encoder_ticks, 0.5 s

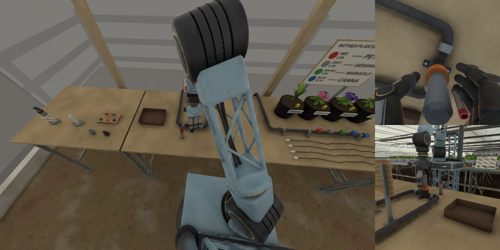R joints -47 33 -26 117 25 36 163, 580 247 82, -1 0 -100, -94 -34 1, 81, tips 0 -53 176, 30 51 178, 0 51 178, -30 51 178. Torso joints 494. Camera 13 213 816, 58 8 -81, 13 -99 0
1516,2425,1747,3374,2332,2459,3907,81,0,-53,176,30,51,178,0,51,178,-30,51,178,494

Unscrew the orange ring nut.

1453,2456,1666,3376,2424,2471,3990,82,0,-54,176,30,52,178,0,52,178,-30,52,178,495
